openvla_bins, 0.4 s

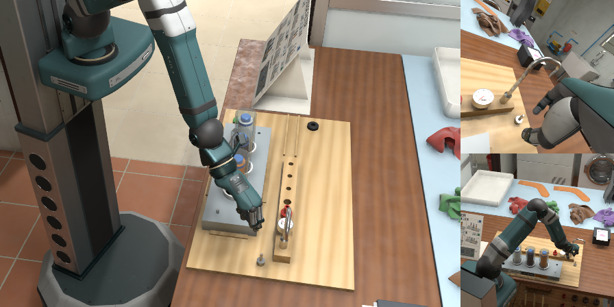R 45 157 1293, 9 74 67, 59 50 -64, 17, tips 15 25 124, 15 69 125, 6 43 75. Base. Camera 1096, 3 -75 -66

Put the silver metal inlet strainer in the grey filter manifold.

148 161 127 129 131 129 43 128 128 128 128 128 128 128 128 128 128 128 128
